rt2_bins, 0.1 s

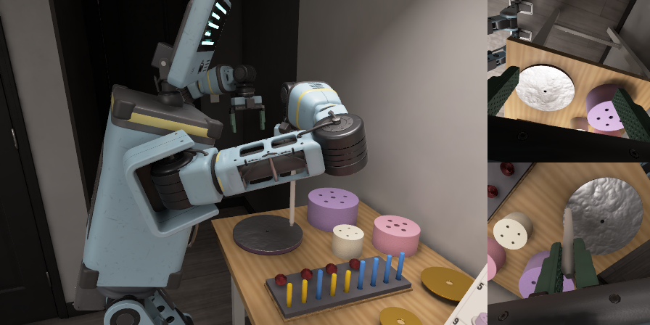R 394 -102 1145, 0 0 -100, -82 57 0, 13. L 407 289 1175, 1 -16 -99, 100 0 1, 110. Base. Camera -67 -913 1478, 33 88 -33, 93 -36 -1

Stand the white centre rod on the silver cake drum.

0 122 144 124 128 128 140 235 128 128 128 128 128 128 0 128 128 128
